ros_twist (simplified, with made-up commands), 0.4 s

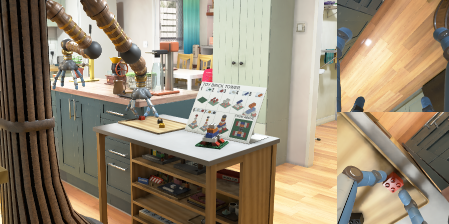R 672 131 33, 0 -1 -100, 100 6 0, 41, tips 0 -31 178, 145 0 158, 0 30 179, -146 0 158. L 454 675 187, 0 0 -100, 0 -100 0, 195, tips 0 110 179, 110 0 179, 0 -110 179, -110 0 179. Base. Camera -770 -1884 529, 62 76 -19, 77 -64 0

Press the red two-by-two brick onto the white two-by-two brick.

right_twist: {linear: {x: -0.001, y: -0.001, z: -0.010}, angular: {x: 0.00, y: 0.00, z: 0.00}}
right_gripper: {position: 0.042}
right_thumb: {thumb_x: 0.000, thumb_y: 0.000, thumb_z: 0.000}
right_index: {index_x: 0.000, index_y: 0.000, index_z: 0.000}
right_middle: {middle_x: 0.000, middle_y: 0.000, middle_z: 0.000}
right_ring: {ring_x: 0.000, ring_y: 0.000, ring_z: 0.000}
left_twist: {linear: {x: 0.000, y: 0.000, z: 0.000}, angular: {x: 0.00, y: 0.00, z: 0.00}}
left_gripper: {position: 0.195}
left_thumb: {thumb_x: 0.000, thumb_y: 0.000, thumb_z: 0.000}
left_index: {index_x: 0.000, index_y: 0.000, index_z: 0.000}
left_middle: {middle_x: 0.000, middle_y: 0.000, middle_z: 0.000}
left_ring: {ring_x: 0.000, ring_y: 0.000, ring_z: 0.000}
cmd_vel: {linear: {x: 0.000, y: 0.000}, angular: {z: 0.000}}
